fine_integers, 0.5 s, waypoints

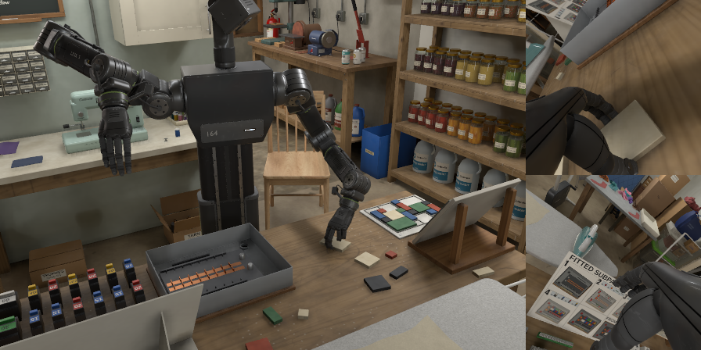R 490 -287 461, 0 0 -100, 100 0 0, 81, tips 13 -10 103, 18 89 104, 3 90 105, -11 90 102, -24 88 86. L 248 298 14, 0 0 -100, -60 80 0, 53, tips 13 -7 105, 20 -73 106, 5 -72 105, -8 -34 54, -17 -33 48. Base. Camera 1478 -191 837, -90 19 -41, 22 98 -3
48996,-28746,46110,-22200,-22204,13,8060,1255,-1035,10329,1775,8899,10427,331,8962,10528,-1054,8990,10218,-2366,8784,8576,24840,29813,1380,9937,-29780,-50,5273,1262,-705,10489,1976,-7251,10559,526,-7225,10505,-822,-3384,5377,-1748,-3299,4809,0,0,0

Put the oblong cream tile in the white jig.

49029,-28759,46092,-22197,-22201,23,8060,1252,-1034,10329,1776,8898,10428,330,8961,10529,-1056,8989,10218,-2367,8783,8577,24523,30446,2735,10263,-29684,-15,3773,1354,-1977,10380,1969,-6559,10560,524,-6427,10405,-817,-3376,5040,-1755,-3349,4462,0,2,-1
